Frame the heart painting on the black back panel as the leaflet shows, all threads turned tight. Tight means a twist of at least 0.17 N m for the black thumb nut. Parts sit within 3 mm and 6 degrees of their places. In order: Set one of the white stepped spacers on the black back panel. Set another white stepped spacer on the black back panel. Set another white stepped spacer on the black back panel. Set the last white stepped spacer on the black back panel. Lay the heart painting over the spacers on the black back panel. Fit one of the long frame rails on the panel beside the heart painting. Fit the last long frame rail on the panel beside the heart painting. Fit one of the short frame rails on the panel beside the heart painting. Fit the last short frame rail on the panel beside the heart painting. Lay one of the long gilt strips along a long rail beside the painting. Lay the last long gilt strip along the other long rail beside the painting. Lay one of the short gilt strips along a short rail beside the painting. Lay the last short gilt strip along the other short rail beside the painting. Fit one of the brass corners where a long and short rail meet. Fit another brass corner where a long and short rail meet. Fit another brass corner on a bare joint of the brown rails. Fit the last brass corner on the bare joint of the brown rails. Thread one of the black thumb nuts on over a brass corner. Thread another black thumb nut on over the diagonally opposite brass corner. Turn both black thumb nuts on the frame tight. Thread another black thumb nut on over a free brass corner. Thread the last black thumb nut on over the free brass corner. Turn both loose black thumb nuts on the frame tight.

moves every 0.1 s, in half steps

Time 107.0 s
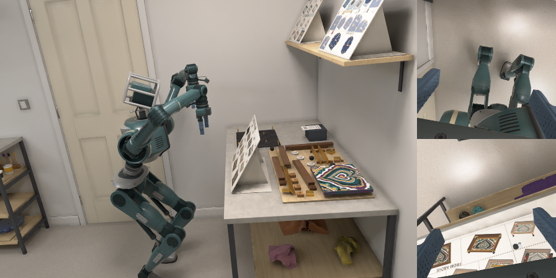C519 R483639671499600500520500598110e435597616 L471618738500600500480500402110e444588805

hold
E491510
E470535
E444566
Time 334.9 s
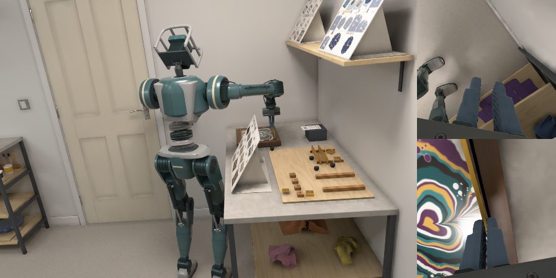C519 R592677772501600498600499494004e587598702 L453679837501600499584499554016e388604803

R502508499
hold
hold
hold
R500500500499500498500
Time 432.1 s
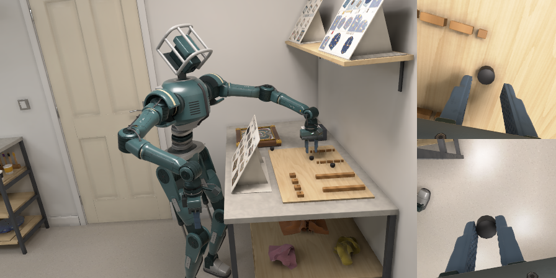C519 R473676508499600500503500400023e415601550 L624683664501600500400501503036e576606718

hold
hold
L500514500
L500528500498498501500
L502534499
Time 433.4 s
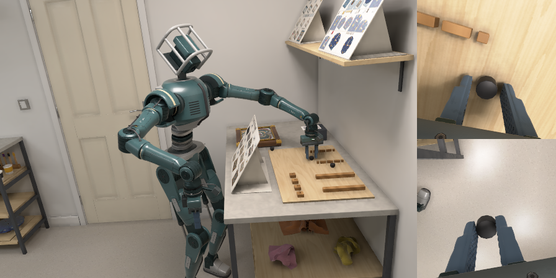C519 R473676508499600500503500400023e415601550 L625691663500600499400500501032e575611715

hold
hold
hold
hold
R508494526500476500500 L500480500
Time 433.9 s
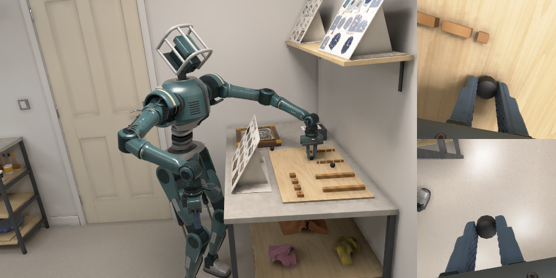C519 R473676508499600500503500400023e415601550 L625691663500600499400500501023e575611715

R517486554500450500500 L501456504500498500500
R526478581500426500500 L500432522500488500500
R530474598500410500500 L498422543500478500500
R535472609503400501500 L497424563500466500500
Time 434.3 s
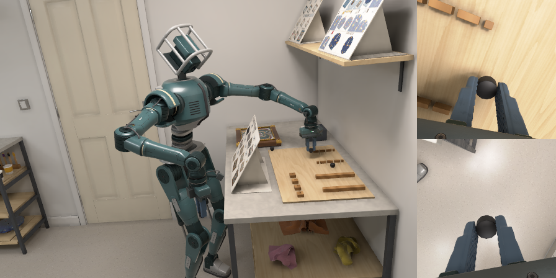C519 R478673523499600499551500414023e411599550 L625679668501600499400500493023e576604724

R536472611503396501500 L496438573501458502500
R538472612502396499500 L497458563501462502500
R538472612500396500500 L498476543500474500500
R538472612500396500500e530500491 L499488523500486500500
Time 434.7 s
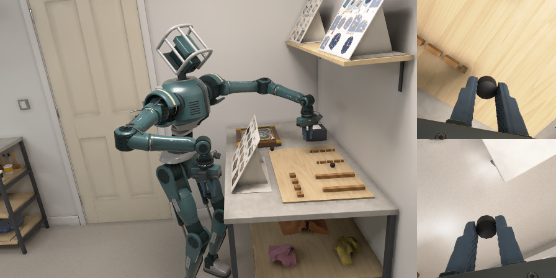C519 R486666547499600499596500474023e413599550 L624669681501600500405500468023e575599737

R536472611501398502500e543498488
R536472611503398501500e553504488
R538472612503396501500
R535472612500396500500
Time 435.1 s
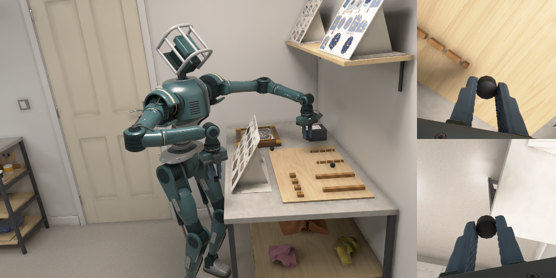C519 R494660571499600500588501547023e423600548 L624668682500600500406500466023e575598738

R535472612500396500500
R536472611500396500500
R536472611501396502500
R536472611503396501500e617496515
